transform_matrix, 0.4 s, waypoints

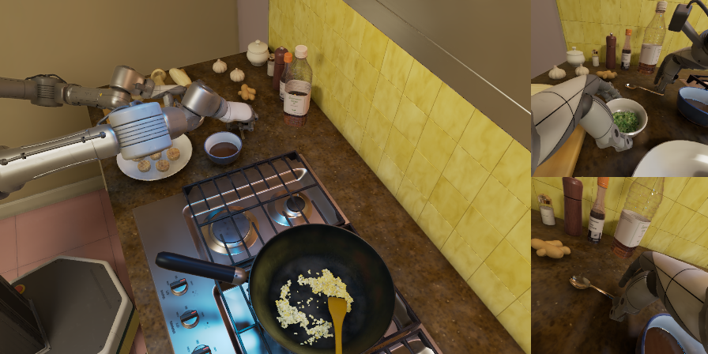R 823 -175 939, 18 20 -96, 89 -45 7, 12, tips 16 31 122, 18 71 124, 7 47 80, -11 44 71. L 714 -30 941, 16 -63 -76, -99 -10 -12, 76, tips 11 -5 134, 26 -100 135, 6 -94 135, -11 -47 60. Camera 285 -993 1814, 40 52 -76, 79 -61 1
right matrix: 0.421 0.889 0.178 0.823 0.869 -0.452 0.202 -0.175 0.260 0.070 -0.963 0.939; gripper: 0.012; thumb: 0.016 0.031 0.122; index: 0.018 0.071 0.124; middle: 0.007 0.047 0.080; ring: -0.011 0.044 0.071
left matrix: 0.000 -0.987 0.162 0.714 -0.768 -0.104 -0.632 -0.030 0.640 -0.124 -0.758 0.941; gripper: 0.076; thumb: 0.011 -0.005 0.134; index: 0.026 -0.100 0.135; middle: 0.006 -0.094 0.135; ring: -0.011 -0.047 0.060

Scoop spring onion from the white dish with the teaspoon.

right matrix: 0.412 0.893 0.182 0.821 0.874 -0.444 0.198 -0.175 0.258 0.077 -0.963 0.929; index: 0.017 0.071 0.124; middle: 0.007 0.047 0.079
left matrix: 0.000 -0.987 0.163 0.715 -0.768 -0.104 -0.632 -0.030 0.640 -0.125 -0.758 0.941; gripper: 0.061; thumb: 0.012 -0.020 0.134; index: 0.026 -0.093 0.136; middle: 0.006 -0.087 0.134; ring: -0.011 -0.046 0.061
